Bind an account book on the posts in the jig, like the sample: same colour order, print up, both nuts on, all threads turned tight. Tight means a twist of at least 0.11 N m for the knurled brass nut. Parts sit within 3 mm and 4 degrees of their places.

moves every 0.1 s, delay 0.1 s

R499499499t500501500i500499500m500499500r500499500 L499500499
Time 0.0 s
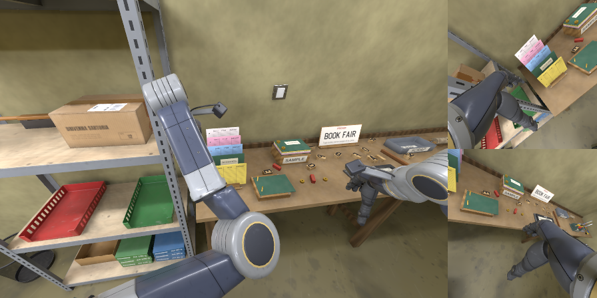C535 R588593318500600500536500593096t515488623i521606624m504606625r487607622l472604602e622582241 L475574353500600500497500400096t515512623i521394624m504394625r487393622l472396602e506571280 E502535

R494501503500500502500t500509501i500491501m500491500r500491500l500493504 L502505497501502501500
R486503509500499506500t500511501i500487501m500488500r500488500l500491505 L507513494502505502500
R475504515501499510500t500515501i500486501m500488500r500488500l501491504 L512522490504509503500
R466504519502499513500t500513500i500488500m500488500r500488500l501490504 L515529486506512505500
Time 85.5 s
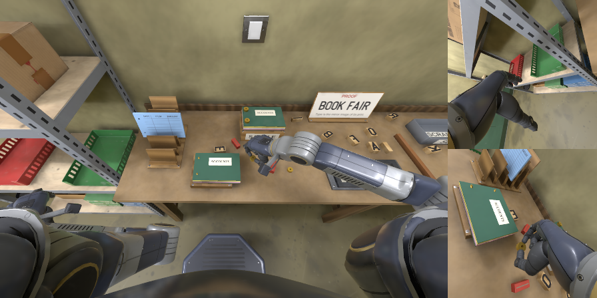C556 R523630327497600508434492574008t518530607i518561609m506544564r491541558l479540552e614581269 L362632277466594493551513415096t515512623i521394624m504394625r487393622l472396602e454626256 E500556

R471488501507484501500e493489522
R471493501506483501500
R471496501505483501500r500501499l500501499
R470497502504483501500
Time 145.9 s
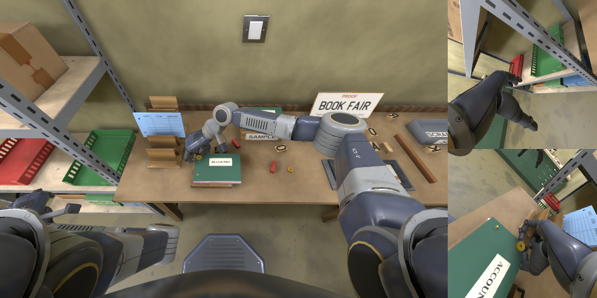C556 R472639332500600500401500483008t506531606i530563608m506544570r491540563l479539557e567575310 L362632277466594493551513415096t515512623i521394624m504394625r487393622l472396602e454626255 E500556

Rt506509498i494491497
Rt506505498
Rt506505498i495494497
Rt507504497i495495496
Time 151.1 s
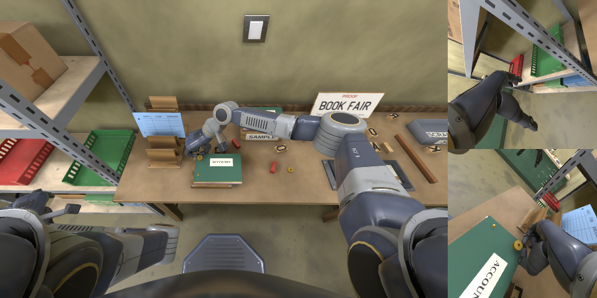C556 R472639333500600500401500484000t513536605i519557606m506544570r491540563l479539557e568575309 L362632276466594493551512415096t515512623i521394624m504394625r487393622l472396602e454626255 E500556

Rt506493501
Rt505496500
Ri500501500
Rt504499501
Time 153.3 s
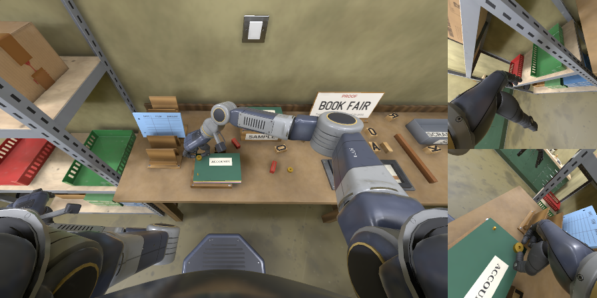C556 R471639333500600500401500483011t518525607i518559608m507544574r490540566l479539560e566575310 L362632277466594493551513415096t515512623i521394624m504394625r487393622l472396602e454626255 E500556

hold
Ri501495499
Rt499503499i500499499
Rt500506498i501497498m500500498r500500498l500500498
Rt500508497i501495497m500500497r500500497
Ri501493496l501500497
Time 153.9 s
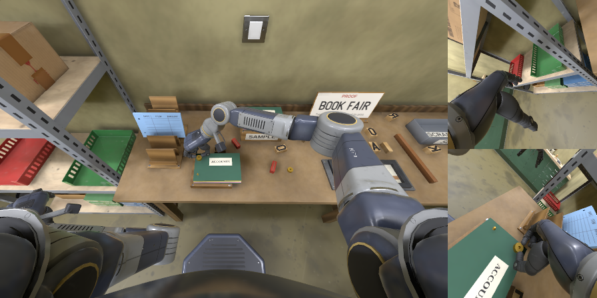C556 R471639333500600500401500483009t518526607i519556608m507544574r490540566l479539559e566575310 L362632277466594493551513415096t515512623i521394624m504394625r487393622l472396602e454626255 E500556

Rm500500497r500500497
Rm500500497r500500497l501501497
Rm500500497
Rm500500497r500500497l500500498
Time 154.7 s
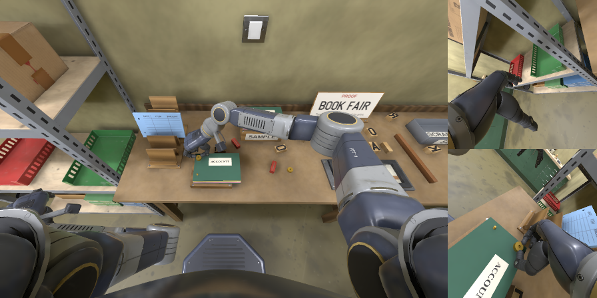C556 R471639333500600500401500483008t518528608i518557609m507544566r490540558l479540553e566575310 L362632277466594493551513415096t515512623i521394624m504394625r487393622l472396602e454626255 E500556

hold
hold
Rm500501499r500501499l500501499
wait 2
Rt501504498i501497498m500499502r500499502l500499501
Rt500498500i500504500m500499503l500499502
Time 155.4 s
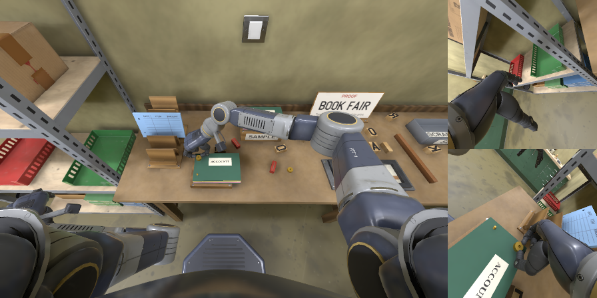C556 R471639333500600500401500483008t518528608i518557609m507545563r490542556l478542551e566575310 L362632277466594493551513415096t515512623i521394624m504394625r487393622l472396602e454626255 E500556

Rt499497500i501505500m500499503r500499503l501499503
Rt496497500i504504500m500500503r500500503
Rt492500500i508500500l501500502
Rt490502500i509497500m500500502r500500502
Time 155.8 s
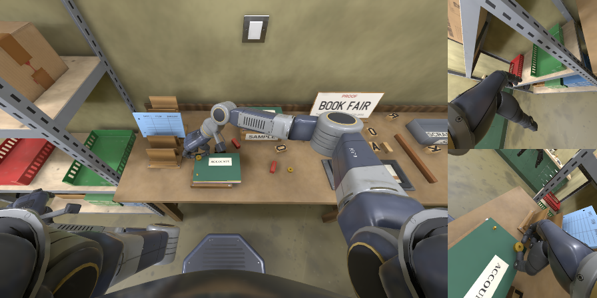C556 R470639333500600500401500483012t517525608i520562609m507544566r491540559l479540554e566575310 L362632277466594493551513415096t515512623i521394624m504394625r487393622l472396602e454626255 E500556

Rt493503500i506496500l500500501
Rt498505499i501494499m500500501
Rt503508499i496492498m500500501r500500501l500500501
Rt506510498i495490497
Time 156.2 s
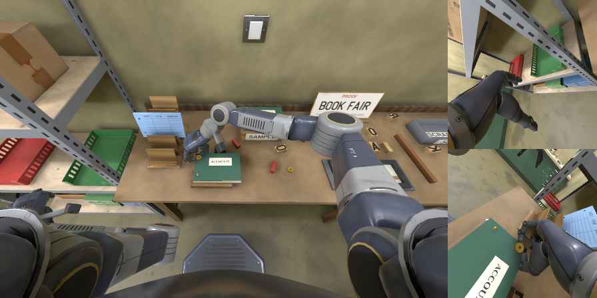C556 R470639333500600500401500483007t508528608i528558609m507544568r491540561l479540555e566575310 L362632277466594493551513415096t515512623i521394624m504394625r487393622l472396602e454626255 E500556

Rt506506499m500500501
Rt506505498i496493496
Rt506505497m500500501r500499501
Rt507505497i494494495
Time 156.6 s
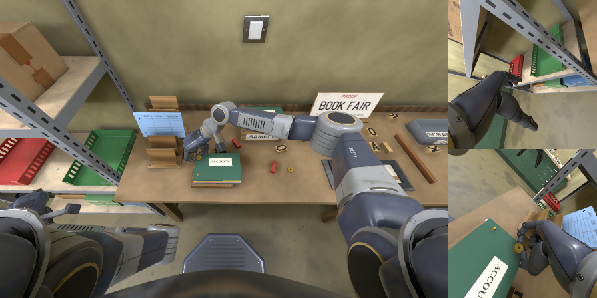C556 R470639333500600500401500483003t510532608i527555610m507544569r491541562l479540556e566575310 L362632277466594493551513415096t515512623i521394624m504394625r487393622l472396602e455626255 E500556

Rt508504497l500499501
Rt509504497i495493495
Rt509504497i497493496
hold
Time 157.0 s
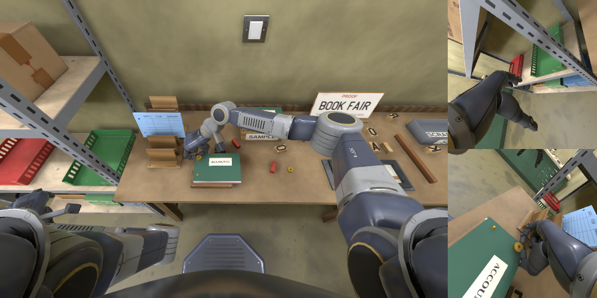C556 R470639333500600500401500483002t512533608i522556609m507544570r491539563l478540556e566575310 L362632276466594493551512415096t515512623i521394624m504394625r487393622l472396602e455626255 E500556

Ri499494497
Rt505495501i498503501
Rt505493500i498507501
Rt505493500i499508501
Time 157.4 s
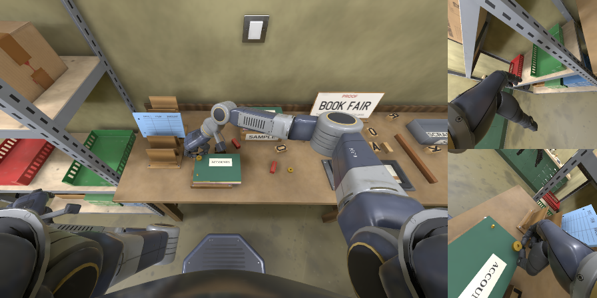C556 R471639333500600500401500483001t515532607i519554608m507544570r491539563l478540557e566575310 L362632276466594493551512415096t515512623i521394624m504394625r487393622l472396602e454626255 E500556

Rt502496500i502505500
Rt496499500i506501500
Rt491502500i509498500
Rt490503500i508497500
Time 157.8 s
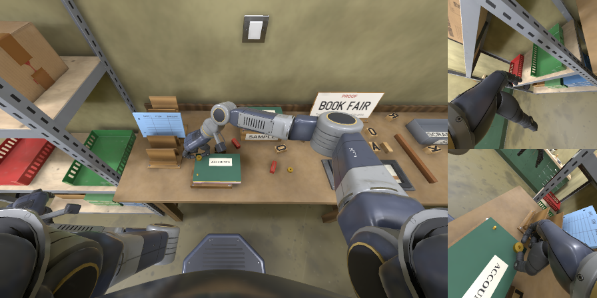C556 R471639333500600500401500483013t516525608i521562609m507544570r491539563l478540557e566575310 L362632276466594493551513415096t515512623i521394624m504394625r487393622l472396602e454626255 E500556

Rt495504499i504495499
Rt501507499i499493498
Rt505509498i495490497
Rt507507499i495492497
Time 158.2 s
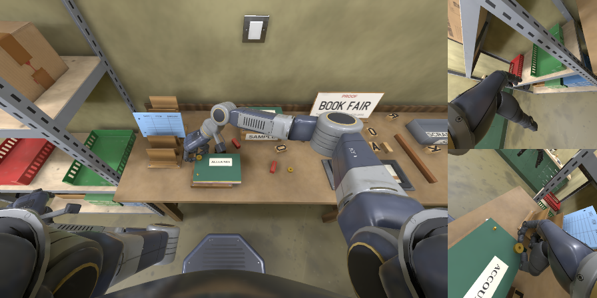C556 R470639333500600500401500483005t508530607i528556608m507544570r491539563l478540557e566575310 L362632277466594493551513415096t515512623i521394624m504394625r487393622l472396602e454626255 E500556

hold
Rt507505498
Ri496494496
Rt508505497
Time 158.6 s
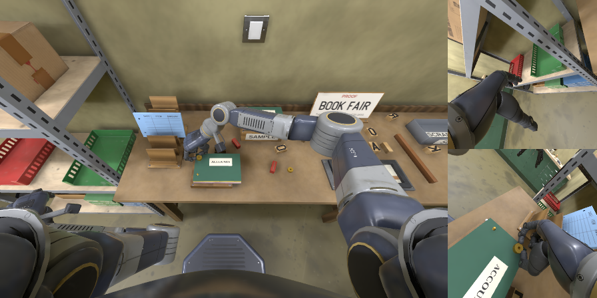C556 R470639333500600500401500483002t510532608i526555609m507544570r491539563l478540557e566575310 L362632277466594493551513415096t515512623i521394624m504394625r487393622l472396602e454626255 E500556

Rt508504497i495494496
Rt508504497
Rt508504497i497494496
Rt508504497i499495497
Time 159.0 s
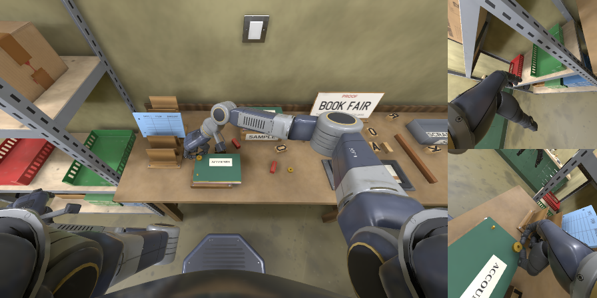C556 R471639333500600500401500483001t513533608i521555609m507544570r491539563l478540557e566575310 L362632276466594493551512415096t515512623i521394624m504394625r487393622l472396602e454626255 E500556

Rt505495501i498503501
Rt505493501i498506502
Rt505492501i498509502
Rt503495500i500506500
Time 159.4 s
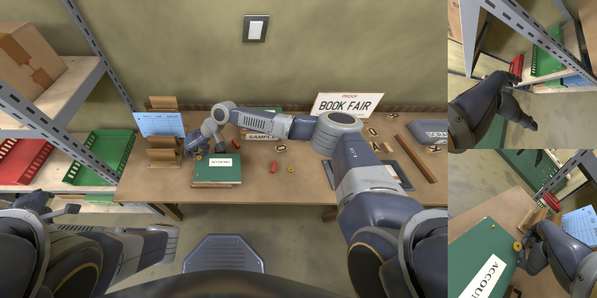C556 R471639333500600500401500483005t515530608i518556609m507544570r491539563l478540557e566575310 L362632276466594493551513415096t515512623i521394624m504394625r487393622l472396602e454626255 E500556

Rt499498500i505502500
Rt493501500i509499500
Rt490503500i510497500
Rt493504499i506496499
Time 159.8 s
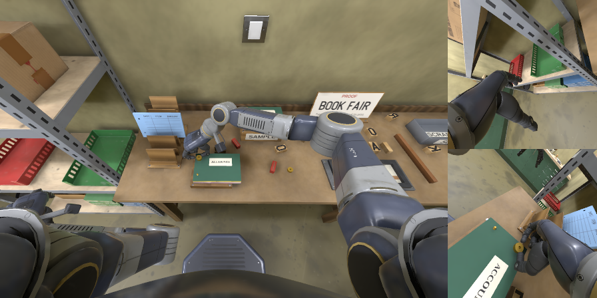C556 R470639333500600500401500483013t514525608i523561609m507544570r491539563l478540557e566575310 L362632276466594493551513415096t515512623i521394624m504394625r487393622l472396602e454626255 E500556

Rt498506499i500494498
Rt504509498i496491497
Rt506510498i495490497
Rt506506499i496493498
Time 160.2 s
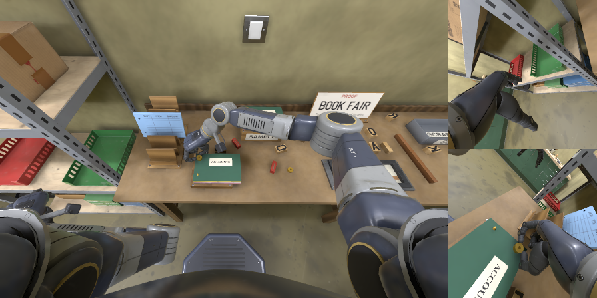C556 R470639333500600500401500483003t509531607i527555608m507544570r491539563l478540557e566575310 L362632277466594493551513415096t515512623i521394624m504394625r487393622l472396602e454626255 E500556

Rt506505498i495494497
Rt507505497
Ri495494496
Rt508504497
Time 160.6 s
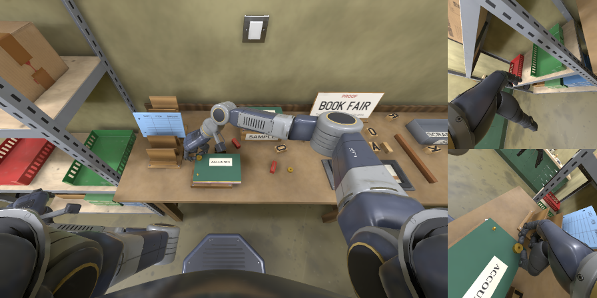C556 R470639333500600500401500483002t510533608i525555609m507544570r491539563l478540557e566575310 L362632277466594493551513415096t515512623i521394624m504394625r487393622l472396602e454626255 E500556

Rt508504497i497494496
Rt508504497i497494496
Rt508504498
hold
